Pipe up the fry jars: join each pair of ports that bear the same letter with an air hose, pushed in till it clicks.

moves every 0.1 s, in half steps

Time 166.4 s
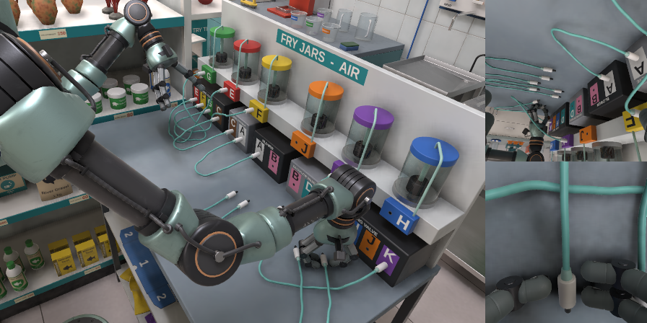C536 R560665382499600501400499507022t500480630i512520630m488519631e492604340 L469611478554575462557500582126t500575646i512426646m488426647e391609451

hold
Ri500495500m500495500
Rt500503500i500495500m500495500
Rt500503500i500495500m500495500
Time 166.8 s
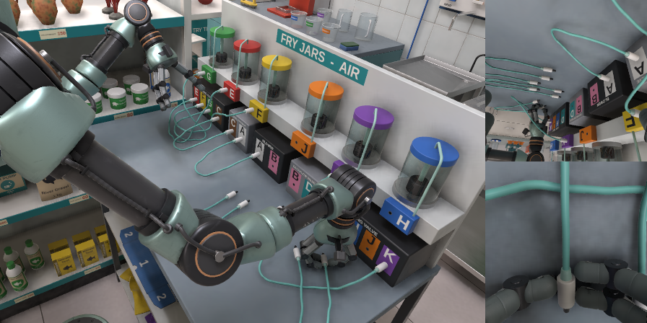C536 R560666382499600501400499507012t500485630i512514630m488514631e492604340 L469611478554575462557500582126t500575646i512426646m488426647e391609451

Rt500498499i500495500m500497499
Rt500502498i500498499m500497498
Rt500509494i500494496m500493496
Rt500516490i500490493m500489493
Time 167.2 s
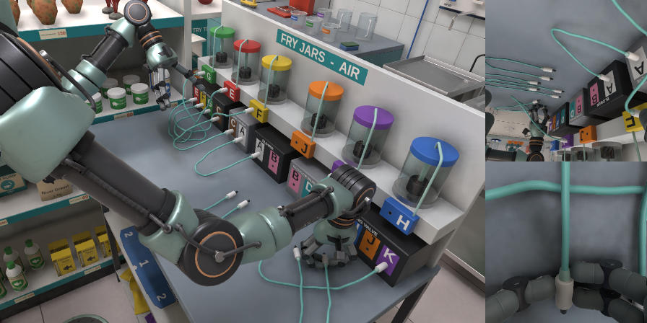C536 R560665382499600501400499507008t500485629i512511630m488511630e492604340 L469611478554575462557500582126t500575646i512426646m488426647e391609451

Rt500516490i500488493m500487493
R497490499500502500500t500516490i500487493m500486492
R501476497499508498500
R505470497498516496500
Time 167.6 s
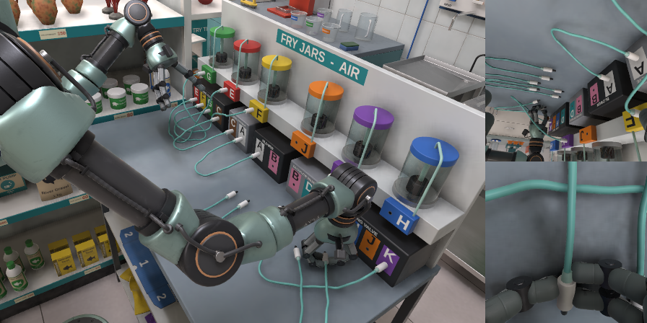C536 R560664382499600500400499509006t500487628i512510629m488511630e493604340 L469611478554575462557500582126t500575646i512426646m488426647e391609451

R510474497498526492500
R513480496497532490500
R515486495497532490500
R517488494497532490500
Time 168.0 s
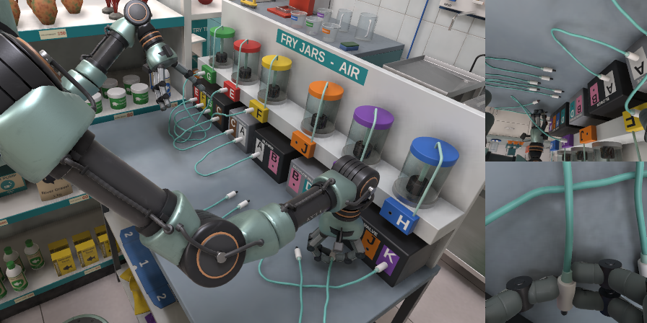C536 R564660381505600498405505530006t500487628i512510629m488511630e493603339 L469611478554575462557500582126t500575646i512426646m488426647e391609451

R515490495500532491500
R515490495499534489500
R515490495497534490500
R516492497497532490500
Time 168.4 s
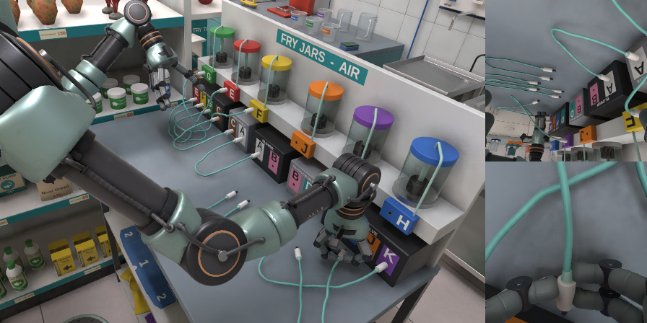C536 R568658380511599495416512553006t500487628i512510629m488511630e494603340 L469611478554575462557500582126t500575646i512426646m488426647e391609451

R516492497497532490500
R517492499497532490500
R520492499497532490500
R521492501498528492500
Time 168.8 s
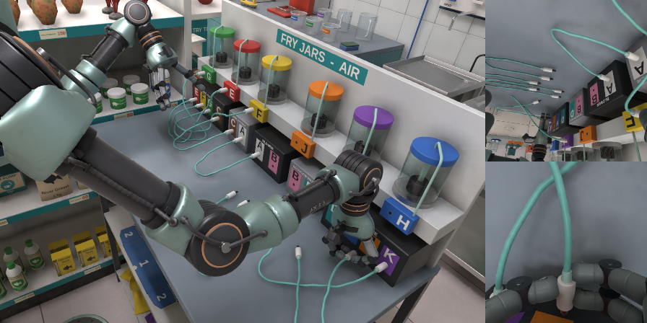C536 R573657379516598490432519571006t500487628i512510629m488511630e495602343 L469611478554575462557500582126t500575646i512426646m488426647e391609451

R520494504499520494500
R513494505500510496500
hold
hold
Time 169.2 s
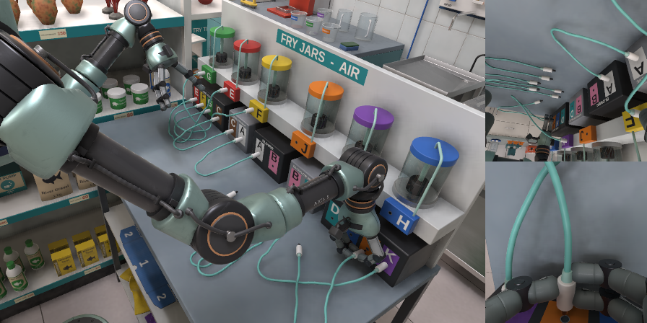C536 R576656380518598488440521577006t500487628i512510629m488511630e496600347 L469611478554575462557500582126t500575646i512426646m488426647e391609451

hold
hold
R498498501503498496500
R500500500505494493500
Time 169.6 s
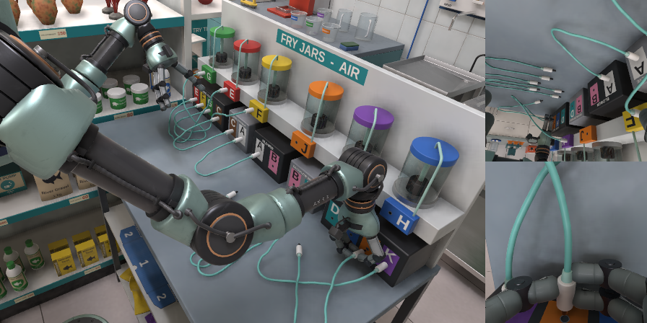C536 R576656380519597489440521577006t500487628i512510629m488511630e496600346 L469611478554575462557500582126t500575646i512426646m488426647e391609451

R501500502
R502496504
R505496506
R508496507
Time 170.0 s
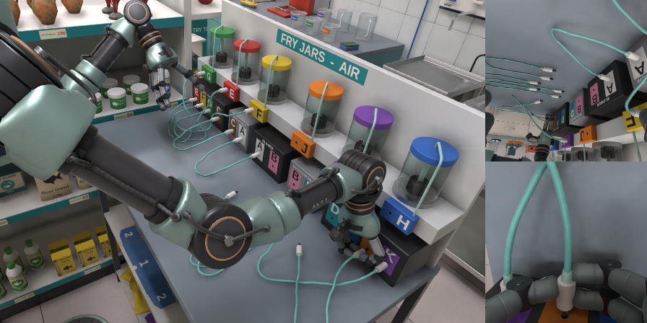C536 R578657381522597491439521576006t500487628i512510629m488511630e496600346 L469611478554575462557500582126t500575646i512426646m488426647e391609451

R509496509
R509494509
R512492512
R515494513
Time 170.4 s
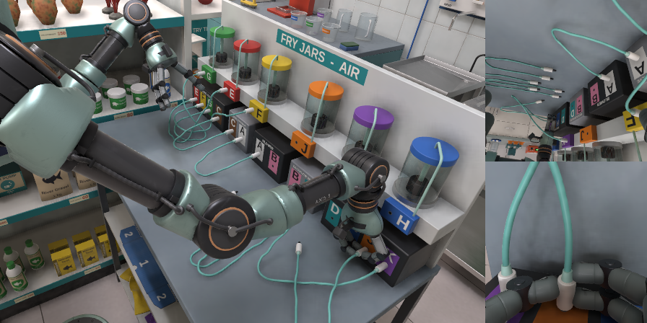C536 R579657382521597491439520576006t500488628i512510630m488511630e497599349 L469611478554575462557500582126t500575646i512426646m488426647e391609451

R519492516
R521490516
R519490516
hold
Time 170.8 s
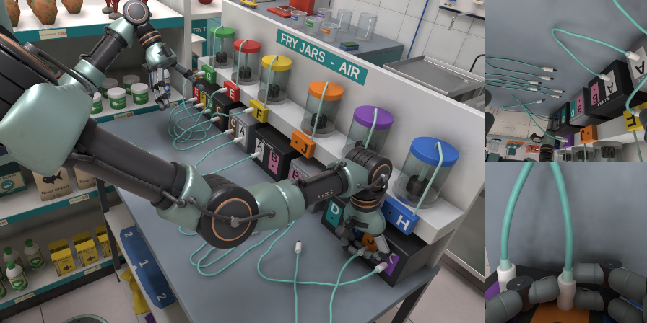C536 R580657383520597490438521576006t500488628i512511630m488511630e498597352 L469611478555575462557500582126t500575646i512426646m488426647e391609451

hold
R507492505
R497496499
R495496498
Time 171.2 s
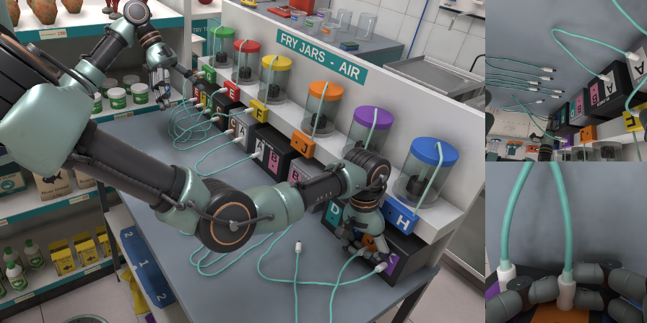C536 R580657383522597491438521576006t500488628i512510630m488511630e498598350 L469611478554575462557500582126t500575646i512426646m488426647e391609451

R495496498
hold
hold
Rt500514491i500489493m500487493
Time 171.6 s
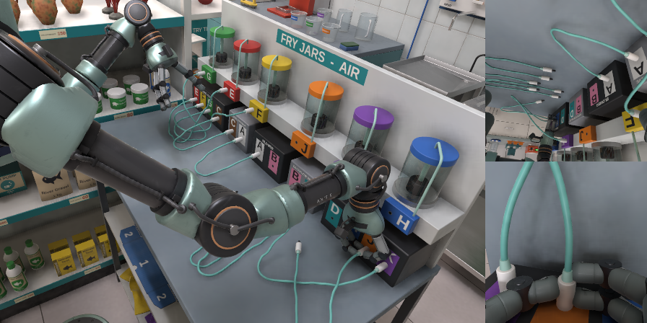C536 R580657383522597491439521576006t500488628i512510630m488511630e497599349 L469611478554575462557500582126t500575646i512426646m488426647e391609451

Rt500505496i500496497m500496497
Rt500495501i500506500m500505500
Rt500492502i500509501m500508501
Rt500492502i500509501m500509501
Rt500495501i500505501m500505501
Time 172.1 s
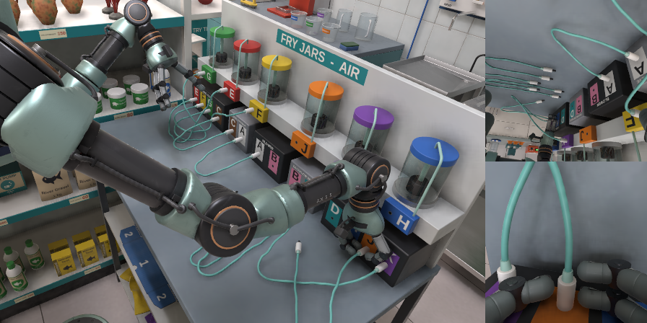C536 R580657382521597491439521576020t500481630i512518631m488518630e497599349 L469611478554575462557500582126t500575646i512426646m488426647e391609451

Rt500499500m500502500
hold
R492488502500498500500
R483472506501496502500
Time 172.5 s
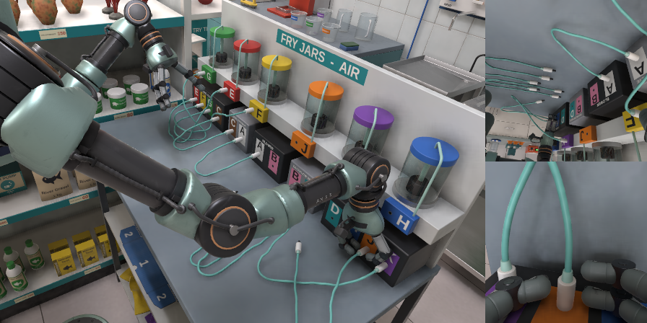C536 R580656383521597491438521576023t500479630i512520631m488520631e497599349 L469611478554575462557500582126t500575646i512426646m488426647e391609451

R468472513502488504500
R452486521503478507500
R441500526507472510500
R441510526507470510500
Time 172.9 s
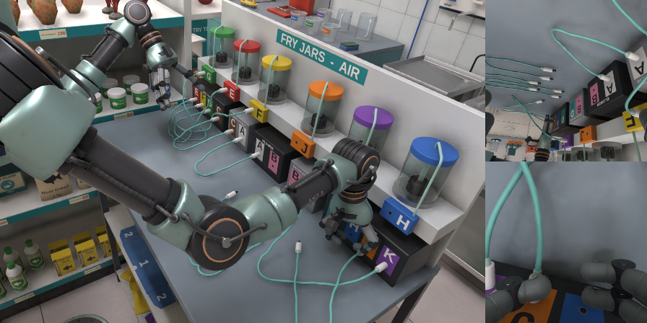C536 R571653387518598497427515567023t500479630i512520631m488520631e494602345 L469611478554575462557500582126t500575646i512426646m488426647e391609451

R443514525505470511500
R442514528506470513500
R442514528505470511500
R444514527505470511500
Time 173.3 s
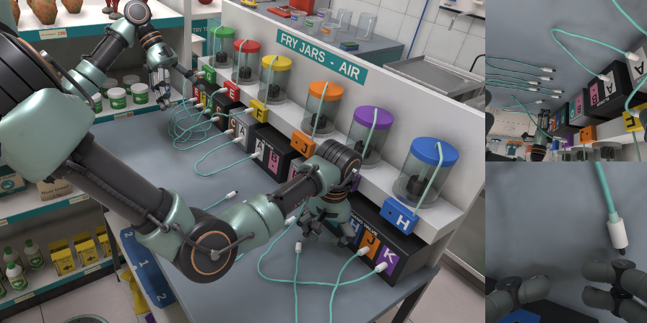C536 R559657393510599504413507549023t500480630i512520631m488520631e490607343 L469611478554575462557500582126t500575646i512426646m488426647e391609451

R449512522505474511500
R462508518505480506500
R476504509504488503500
R488500503
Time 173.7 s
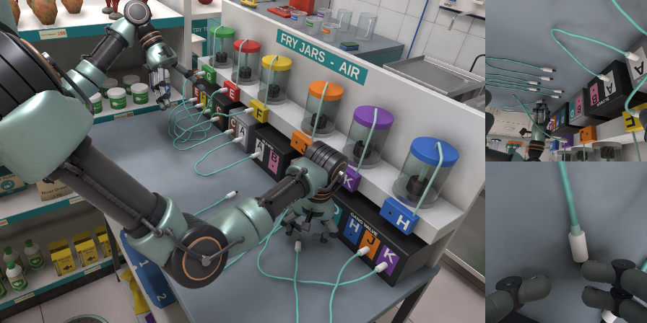C536 R551659397504600508406501535023t500480630i512520631m488520631e487609342 L469611478554575462557500582126t500575646i512426646m488426647e391609451

hold
hold
R489496490501492502500
R479498479501484502500
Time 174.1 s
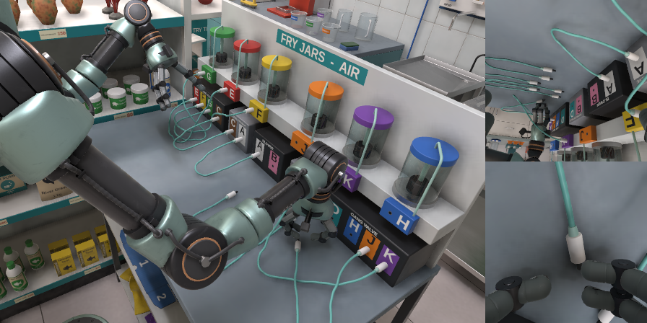C536 R550659397502600509405499533023t500480630i512520631m488520631e487609341 L469611478554575462557500582126t500575646i512426646m488426647e391609451

R476506474501480502500
R477512475501482502500
R484518485500488500500
R493520495
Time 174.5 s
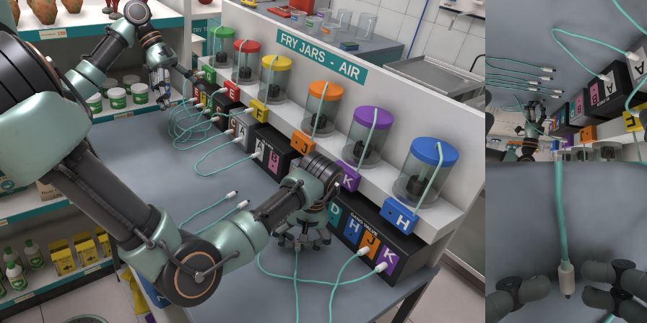C536 R546662392500600509402498521023t500480630i512520631m488520631e485610335 L469611478554575462557500582126t500575646i512426646m488426647e391609451

R498518501
R498514501
R497506499500500500500
R497500499
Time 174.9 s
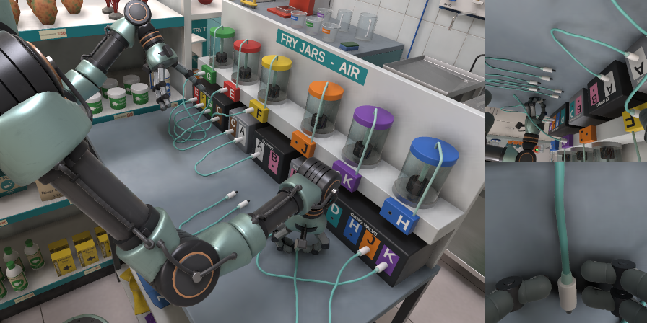C536 R546666392500600509402498520023t500480630i512520631m488520631e484611336 L469611478554575462557500582126t500575646i512426646m488426647e391609451

hold
hold
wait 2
R498496501496500500500
R499494503490500503500
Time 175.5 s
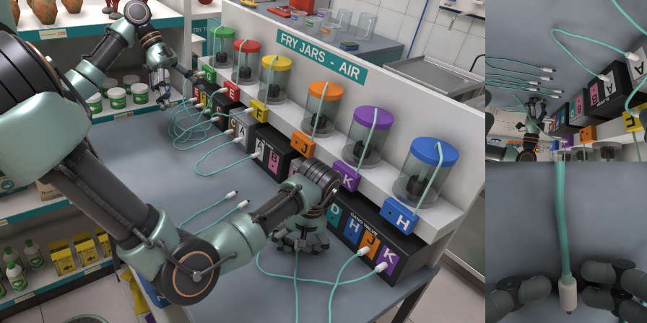C536 R546666392500600508402498520023t500480630i512520631m488520631e484611337 L469611478554575462557500582126t500575646i512426646m488426647e391609451

R499496503488500503500
R499498503489500501500
R496498502
R496496500497500499500
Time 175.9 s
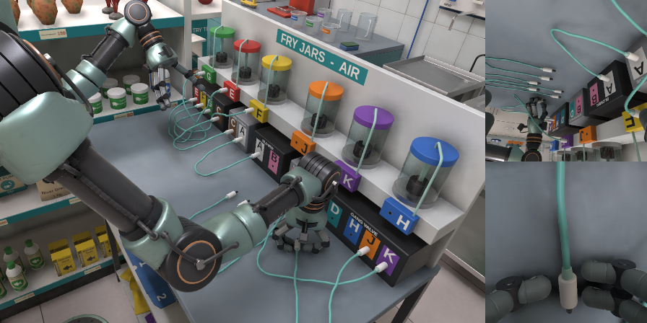C536 R546666393498600501402498520023t500480630i512520631m488520631e484611342 L469611478554575462557500582126t500575646i512426646m488426647e391609451

hold
hold
Rt500505500i500495500m500496500
Rt500506500m500495500
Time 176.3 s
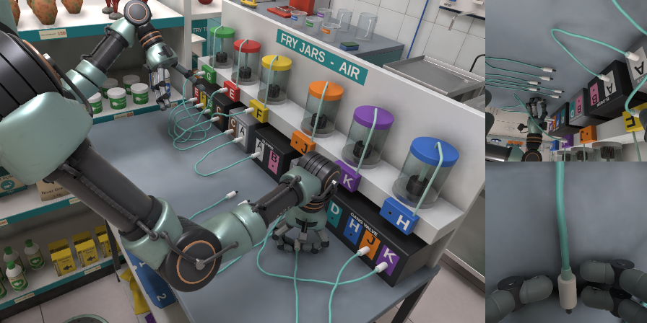C536 R546665393498600500402498520019t500482630i512518631m488518631e484611342 L469611478554575462557500582126t500575646i512426646m488426647e391609451

Ri500494500m500495500
Rt500503500i500494500m500495500
Rt500502500i500494500m500495500
Rt500498500i500494500m500498500
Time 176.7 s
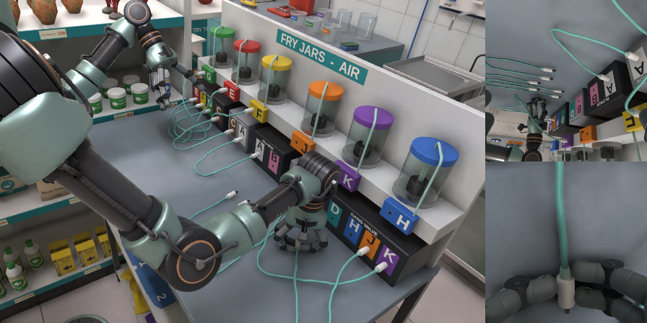C536 R546665393498600500402498520010t500485630i512512632m488513631e484611342 L469611478554575462557500582126t500575646i512426646m488426647e391609451

Rt500502498i500497498m500498499
Rt500509494i500494495m500493496
Rt500516489i500490492m500489493
Rt500516490i500488493m500488493
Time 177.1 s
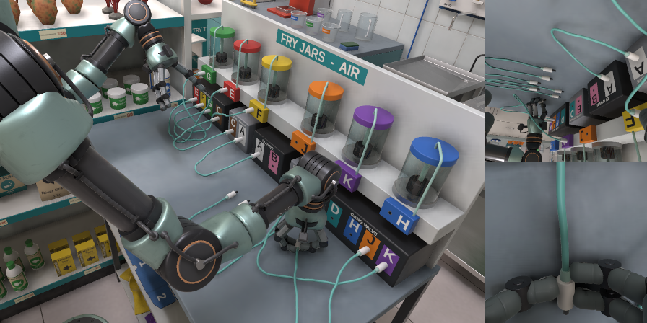C536 R546665393498600500402498520006t500487628i512510630m488512630e484611342 L469611478554575462557500582126t500575646i512426646m488426647e391609451

R499494498i500487493m500487493
R505478496500502500500t500515491
R514458493i500486493m500486493
R540448486502508499500
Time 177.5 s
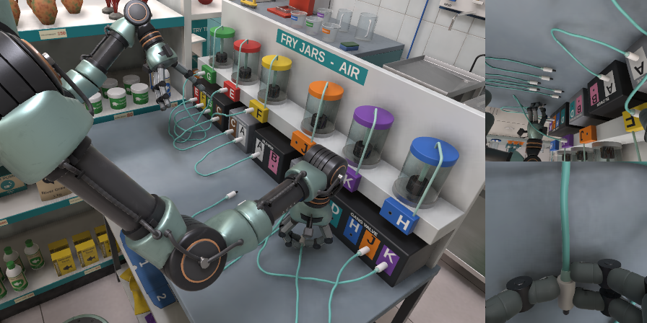C536 R549660392499600501402498522006t500487628i512510630m488511630e486609341 L469611478554575462557500582126t500575646i512426646m488426647e391609451

R561444475502514499500
R575440471502514499500
R576440468501514497500
R567432468501516497500
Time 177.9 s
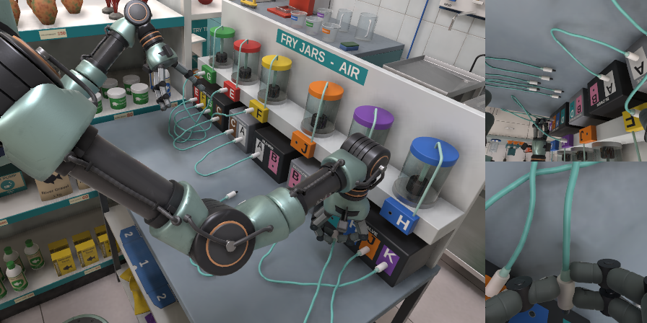C536 R565647385499600502405499533006t500487628i512510630m488511630e496600342 L469611478554575462557500582126t500575646i512426646m488426647e391609451

R549420472503518496500
R521408479504518494500
R500400482505518491500
R482400491505516493500
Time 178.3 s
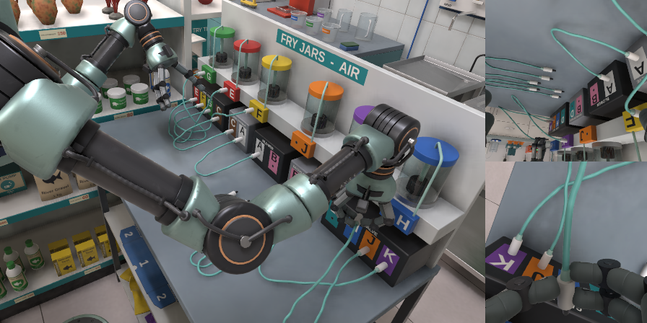C536 R569628381505600505411502545006t500487628i512510630m488511630e502593337 L469611478554575462557500582126t500575646i512426646m488426647e391609451

R472404502505518493500
R463434533505518493500
R452464563507520492500
R450494581508518494500
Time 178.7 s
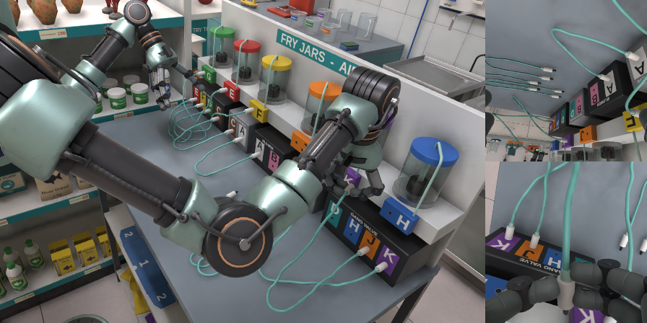C536 R561616390511599509418504557006t500487628i512510630m488511630e502593336 L469611478554575462557500582126t500575646i512426646m488426647e391609451

R449510589506516495500
R450516590506516495500
R451518588506516495500
R452518585504514498500
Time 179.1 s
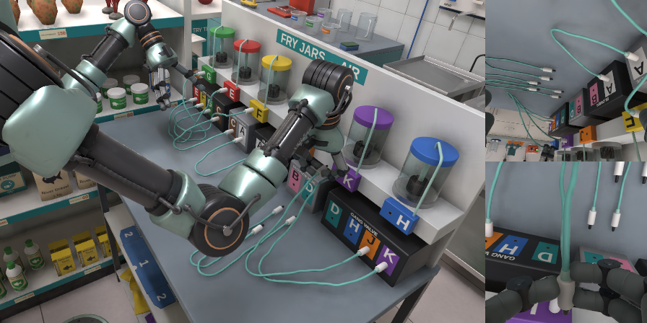C536 R552620409516598512426504567006t500487628i512510630m488511630e494601351 L469611478554575462557500582126t500575646i512426646m488426647e391609451

R451518588503514501500
R453516587500514504500
R454516589497516508500
R455516590495516513500
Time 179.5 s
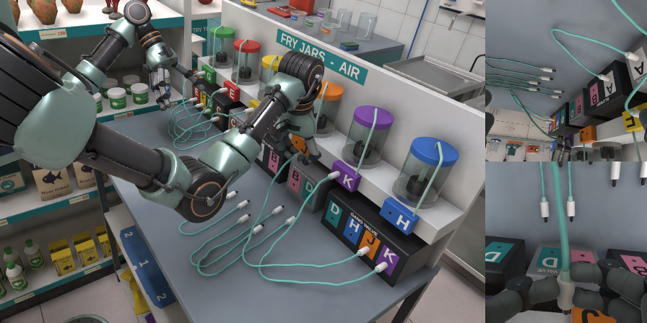C536 R542624429512599509434501575006t500487628i512510630m488511630e485603371 L469611478554575462557500582126t500575646i512426646m488426647e391609451

R459516586493514514500
R477512568495510509500
R495506545499506503500
R501500520
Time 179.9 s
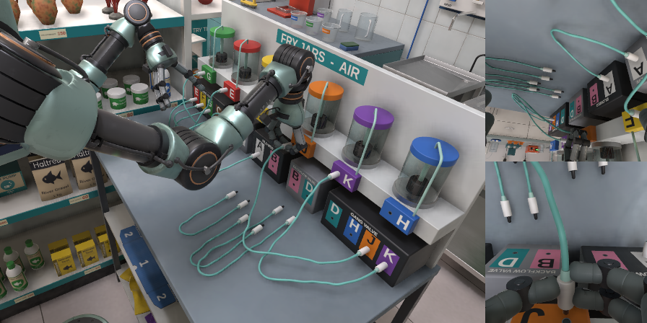C536 R538627442507600505439500579006t500487628i512510630m488511630e482597385 L469611478554575462557500582126t500575646i512426646m488426647e391609451

R500498504
hold
R499498498500500500500
hold
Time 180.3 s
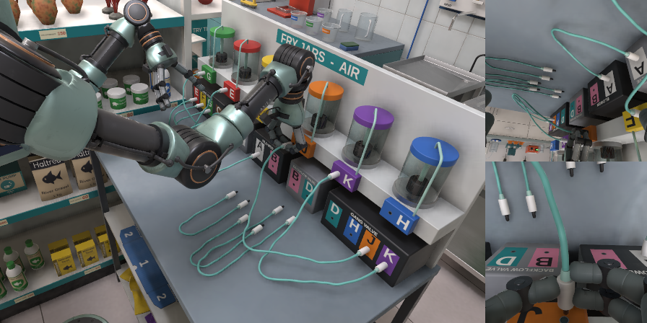C536 R538627443507600506439500579006t500487628i512510630m488511630e482596385 L469611478554575462557500582126t500575646i512426646m488426647e391609451

hold
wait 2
R498498496
R500498496
hold
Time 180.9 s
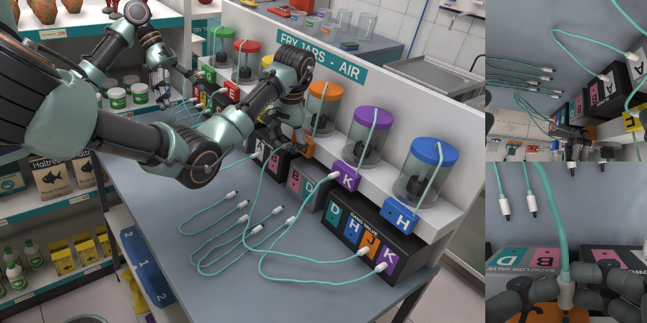C536 R539627442507600506439500579006t500487628i512510630m488511630e482596385 L469611478554575462557500582126t500575646i512426646m488426647e391609451

hold
hold
R497496499503504496500
R498496501505506493500
R500498504
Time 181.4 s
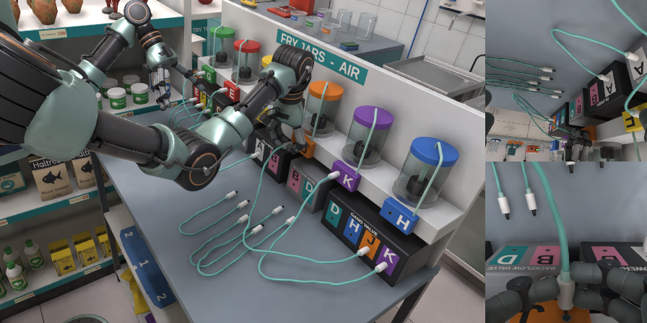C536 R539627443510599507441500581006t500487628i512510630m488511630e481598385 L469611478554575462557500582126t500575646i512426646m488426647e391609451

R504498505
R507496505
R509498505
R509498505
